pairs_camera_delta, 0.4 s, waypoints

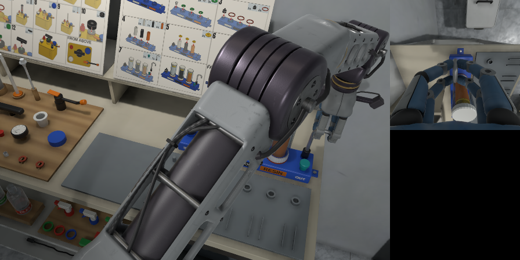R 322 6 851, -1 69 72, -29 69 -67, 3, tips 18 -9 145, 18 10 145, -18 10 145, -18 -10 145. Camera 748, 2 -70 -72

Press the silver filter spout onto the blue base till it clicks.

position x=+0 y=-1 z=-1 rotation rx=+0.0 ry=-0.1 rz=+0.1 grip=+4 thumb thumb_x=+0 thumb_y=-2 thumb_z=+0 index index_x=+0 index_y=+2 index_z=+0 middle middle_x=+0 middle_y=+2 middle_z=+0 ring ring_x=+0 ring_y=-2 ring_z=+0
